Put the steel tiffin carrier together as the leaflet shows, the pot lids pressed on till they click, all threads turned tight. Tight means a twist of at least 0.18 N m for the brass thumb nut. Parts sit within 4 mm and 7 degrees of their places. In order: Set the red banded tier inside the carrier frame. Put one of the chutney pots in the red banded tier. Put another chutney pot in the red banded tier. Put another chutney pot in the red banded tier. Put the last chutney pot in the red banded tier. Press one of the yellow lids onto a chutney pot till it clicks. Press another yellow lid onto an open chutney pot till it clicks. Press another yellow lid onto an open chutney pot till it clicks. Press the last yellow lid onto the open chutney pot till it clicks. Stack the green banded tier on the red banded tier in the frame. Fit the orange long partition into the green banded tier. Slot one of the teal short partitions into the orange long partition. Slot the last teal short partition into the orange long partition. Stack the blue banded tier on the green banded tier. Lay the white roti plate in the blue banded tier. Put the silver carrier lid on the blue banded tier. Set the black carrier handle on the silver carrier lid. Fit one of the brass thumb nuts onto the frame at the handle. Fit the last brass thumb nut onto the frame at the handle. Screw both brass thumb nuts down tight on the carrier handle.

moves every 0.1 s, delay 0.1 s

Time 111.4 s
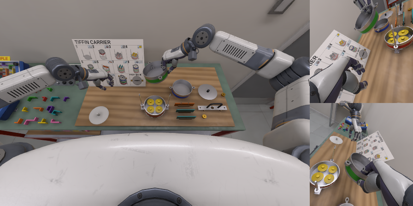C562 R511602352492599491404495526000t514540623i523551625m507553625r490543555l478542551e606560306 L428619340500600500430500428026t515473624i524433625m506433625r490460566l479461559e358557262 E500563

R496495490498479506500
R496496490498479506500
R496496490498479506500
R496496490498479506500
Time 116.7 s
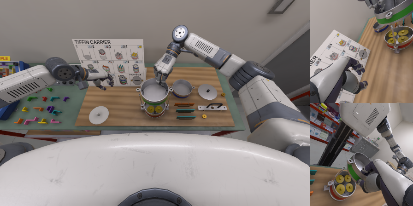C562 R505609336482596477448471420000t516540623i524551625m506552624r490543555l478542551e582574316 L428619340501600500430500428026t515473624i524433625m506433625r490460566l479461559e358557262 E500563

R500519500
R500513500
R500511500
R500506500
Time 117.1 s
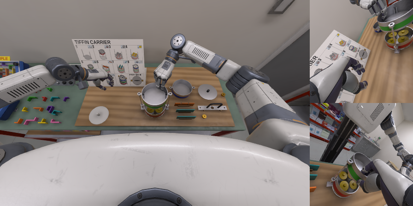C562 R505616336482596477448471420000t516540623i524551625m506552624r490543555l478542551e582577315 L428619340501600500430500428026t515473624i524433625m506433625r490460566l479461559e358557262 E500563

Rt508545469m499478485
hold
hold
R500508499
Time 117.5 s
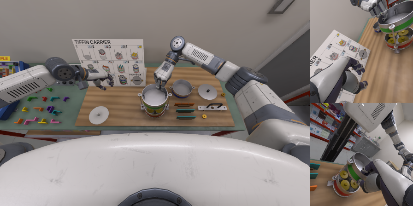C562 R505617336482596477448471420000t516540623i524551625m506552624r490543555l478542551e581577315 L428619340501600500430500428026t515473624i524433625m506433625r490460566l479461559e358557262 E500563

R500517499
R500529499499500501500e496510497
R500535500
R500534500
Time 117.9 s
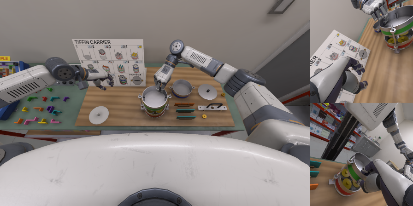C562 R505623336482596477448471420000t516540623i524551625m506552624r490543555l478542551e581580314 L428619340501600500430500428026t515473624i524433625m506433625r490460566l479461559e358557262 E500563

R500527500
R500517500
R500511499
R500505500
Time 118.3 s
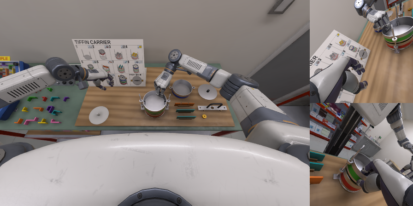C562 R505635336481595477448470420000t516540623i524551625m506552624r490543555l478542551e578584312 L428619340501600500430500428026t515473624i524433625m506433625r490460566l479461559e358557262 E500563

hold
Rt508544470
hold
hold
R500501500500500500500t503525489i496485493m500488494
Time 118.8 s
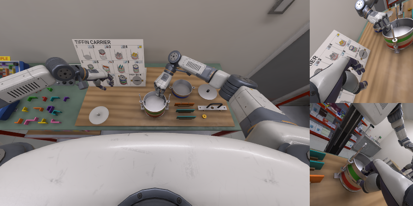C562 R505636336482595477448470420000t516540623i524551625m506552624r490543555l478542551e578584313 L428619340501600500430500428026t515473624i524433625m506433625r490460566l479461559e358557262 E500563

R500502500t500501500i500499500m500499500
Rt499498500i499502500m499502500
R501499499t499497500i498504500m498504500
R500490500t499491499i499511499m500510499r500499502l500499501
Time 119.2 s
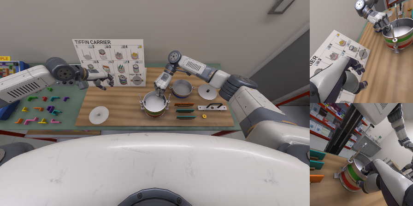C562 R505636336482596477448471420003t516537624i524554626m507555625r490543555l478542551e578584313 L428619340501600500430500428026t515473624i524433625m506433625r490460566l479461559e358557262 E500563

R500478500t499488500i500516499m499513500r500498506l501497503
R500462500t499492501i499510500m499509501r500499504l500499504e509483505
R502452499501499500500t500497501r500498504l501499503e512479506
R509451498502497501500i500499500r500499505l501499505e515478504
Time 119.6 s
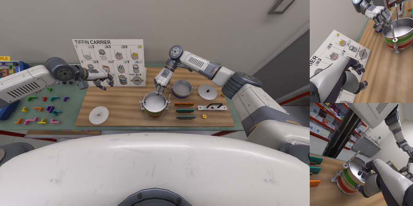C562 R505626336482596477448471420026t515526624i524567625m506566625r490541560l478540554e580582313 L428619340501600500430500428026t515473624i524433625m506433625r490460566l479461559e358557262 E500563

R517458496504493502500t500501500i500499500
R528469494506489503500r500501503l500500504
R536480492508486503500r500500502
R543493490510484503500
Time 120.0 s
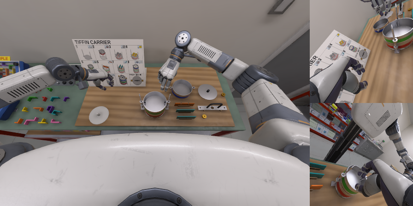C562 R514610334481597482460476412024t515527624i524566625m506566625r490540566l478539559e589573313 L428619340501600500430500428026t515473624i524433625m506433625r490460566l479461559e358557262 E500563

R545503489511482503500e531493484
R546515489511482503500e531496481
R545525489511482502500
R542536490510484502500 L500500500
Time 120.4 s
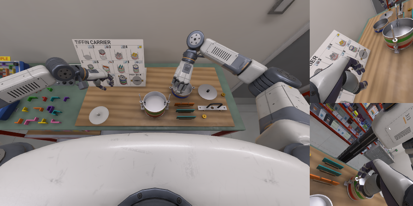C562 R530613331480598492480488403024t515527624i524566625m506566625r490540566l478539560e598572308 L428619340501600500430500428026t515473624i524433625m506433625r490460566l479461559e358557262 E500563

R536544492509485501500
R527551494506489500500
R518552496504492500500
R510545498
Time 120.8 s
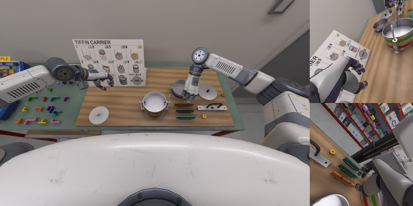C562 R543633328479598499499498400024t515527624i524566625m506566625r490540566l478539560e606577299 L428619340501600500430500428026t515473624i524433625m506433625r490460566l479461559e358557262 E500563

R504532499502498500500e499508497
R501517500
hold
hold
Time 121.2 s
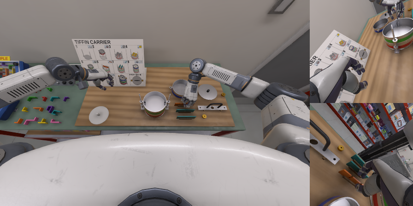C562 R544642328479598500501500400024t515527624i524566625m506566625r490540566l478539560e606579298 L428619340501600500430500428026t515473624i524433625m506433625r490460566l479461559e358557262 E500563

hold
R499505499499501500500t500505500i500495500m501495500
R499510499
R499514499t500505500i500495500m500495500
R500512500t500505500i500495500m500495500
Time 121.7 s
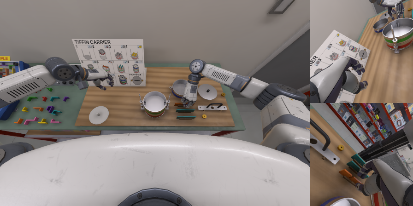C562 R544643328479598499500499400017t515531624i524563625m507563625r490540566l478539560e606580298 L428619340501600500430500428026t515473624i524433625m506433625r490460566l479461559e358557262 E500563

R500508500t500504500i500495500m500495500
Rt500505500i500495500m500495500
Rt500505500i500495500m500494500
Rt500505500i500495500m500494500
